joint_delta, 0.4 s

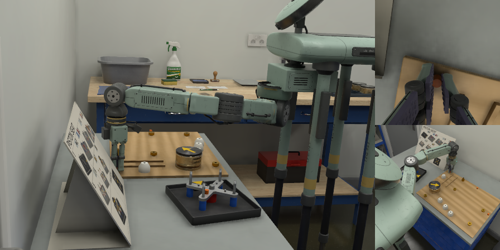R joints -51 101 92 70 -102 -92 -34, 827 162 880, 0 0 -100, 26 -97 0, 9. Torso joints 618. Base. Camera 874 1636 1415, -18 -95 -25, -98 18 5

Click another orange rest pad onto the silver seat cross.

R503514486489493480504491 B500500500
